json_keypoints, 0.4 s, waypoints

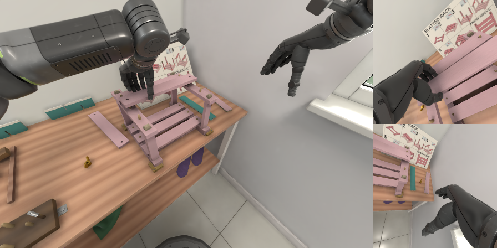R 467 -328 1088, 0 0 -100, 100 0 0, 96, tips 15 -12 123, 21 106 124, 4 106 125, -13 107 122, -28 104 102. L 577 44 1013, 2 2 -100, -87 -49 -3, 44, tips 14 -16 124, 22 -75 125, 4 -75 125, -13 -75 121, -27 -72 110. Base. Camera 164 -17 1263, 69 -14 -71, -17 -99 3
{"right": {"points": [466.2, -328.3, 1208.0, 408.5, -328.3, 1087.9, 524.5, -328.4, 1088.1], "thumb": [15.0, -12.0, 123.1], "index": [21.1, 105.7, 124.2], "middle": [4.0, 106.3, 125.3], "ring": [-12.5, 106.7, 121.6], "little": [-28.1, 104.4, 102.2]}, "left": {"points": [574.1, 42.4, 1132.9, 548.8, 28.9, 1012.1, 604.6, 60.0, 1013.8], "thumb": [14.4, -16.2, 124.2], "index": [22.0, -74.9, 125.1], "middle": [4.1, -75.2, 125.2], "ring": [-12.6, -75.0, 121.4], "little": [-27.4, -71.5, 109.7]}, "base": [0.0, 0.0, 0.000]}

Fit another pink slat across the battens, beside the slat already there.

{"right": {"points": [466.1, -328.4, 1208.0, 408.5, -328.4, 1087.9, 524.5, -328.5, 1088.2]}, "left": {"points": [574.3, 43.0, 1118.3, 555.5, 33.0, 997.7, 598.4, 56.9, 999.1], "thumb": [17.4, -46.2, 117.2], "index": [21.0, -58.9, 122.1], "middle": [3.7, -67.0, 122.9], "ring": [-12.5, -70.8, 120.5], "little": [-27.3, -71.4, 109.7]}, "base": [0.0, 0.2, 0.000]}
